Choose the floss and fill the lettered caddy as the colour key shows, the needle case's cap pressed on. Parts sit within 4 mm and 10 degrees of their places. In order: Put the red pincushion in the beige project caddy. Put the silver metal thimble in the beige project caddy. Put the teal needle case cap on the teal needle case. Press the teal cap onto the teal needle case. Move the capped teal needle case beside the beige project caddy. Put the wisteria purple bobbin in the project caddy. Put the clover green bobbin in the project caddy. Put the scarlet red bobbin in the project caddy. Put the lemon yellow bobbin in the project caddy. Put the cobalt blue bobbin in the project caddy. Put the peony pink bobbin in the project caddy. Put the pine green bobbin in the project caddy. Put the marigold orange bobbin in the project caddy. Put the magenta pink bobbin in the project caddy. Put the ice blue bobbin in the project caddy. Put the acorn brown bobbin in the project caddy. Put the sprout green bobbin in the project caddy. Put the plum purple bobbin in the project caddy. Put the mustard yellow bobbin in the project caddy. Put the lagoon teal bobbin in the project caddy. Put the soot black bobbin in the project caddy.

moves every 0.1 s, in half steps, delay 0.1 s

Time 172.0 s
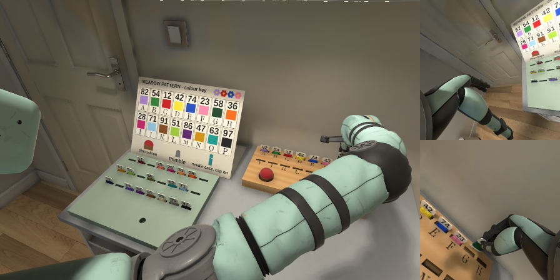C537 R596634411507599509546489588000t513534604i522541605m506544605e554568323 L382571363499600500536500407080t513510603i518411604m503410605e325527304

hold
R498500498498510500500
R498506496496518498500
R498506498496518498500t504519491i495491495
R498508498496516498500
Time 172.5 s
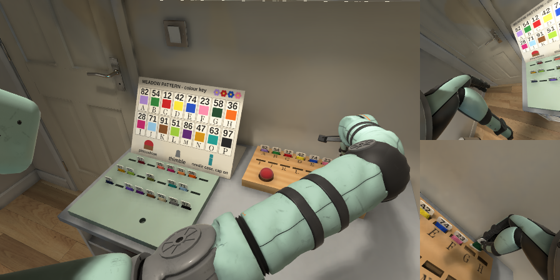C537 R596636411508599506553490584000t513534604i522541605m506544605e554569324 L382571363499600500536500407080t513510603i518411604m503410605e325527304

R498510498498510498500
R498514498500504498500
R498514498t504519492i497491496
R498512496
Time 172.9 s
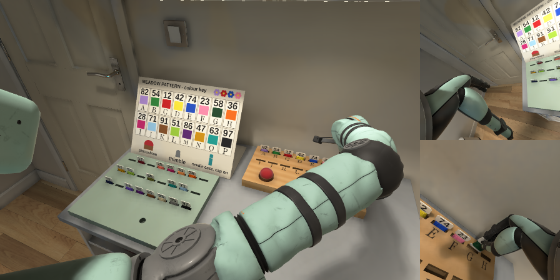C537 R596639411509599505558491581000t513534604i520542605m506544605e553570326 L382571363500600500536500407080t513510603i518411604m503410605e325527304

R498508498
R498508498
R498506498
R498504498
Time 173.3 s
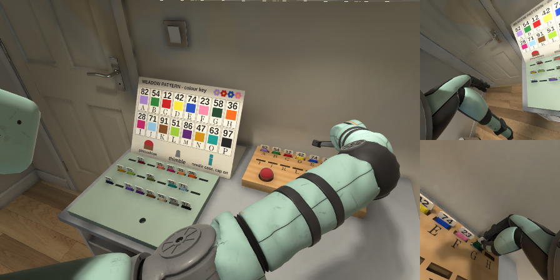C537 R596642411510599505558490581000t513535604i521542605m506544605e553571327 L382571363499600500536500407080t513510603i518411604m503410605e325527304

hold
hold
hold
R496498498t502510497i498495498m499495498
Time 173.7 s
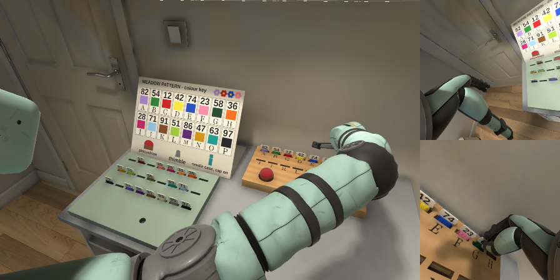C537 R596643411510599505558491581000t513535604i521542605m506544605e553571327 L382571363499600500536500407080t513510603i518411604m503410605e325527304

Rt500501500i500499500m500499500
Rt500499500i500501500m500501500
Rt500499500i500502500m500502500
R498494498t500499499i500504500m500502499
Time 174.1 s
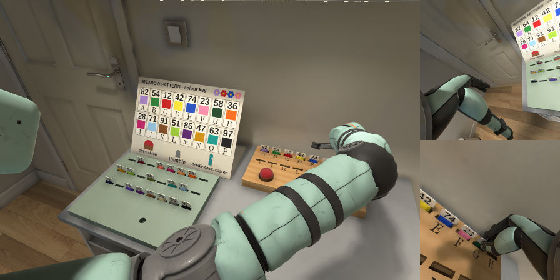C537 R596643411510599505558491581000t513533605i521543605m506545606e553571327 L382571363499600500536500407080t513510603i518411604m503410605e325527304

R498490496t500498500m500503500
R498480496t500493500i500508500m500507500
R494470496t500494500m500506500
R479466490t500496500i499505500
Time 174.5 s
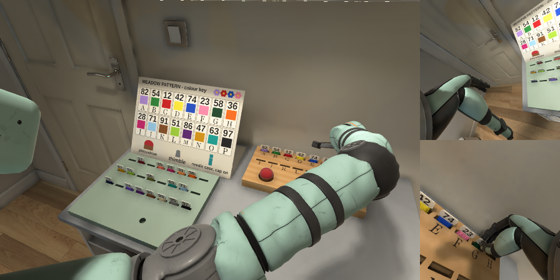C537 R596641411510599505558490581005t513530604i521547605m506549606e553571326 L382571363499600500536500407080t513510603i518411604m503410605e325527304

R459466483
R434476473498498502500m499500500
R414486468498496502500
R402492467500496502500
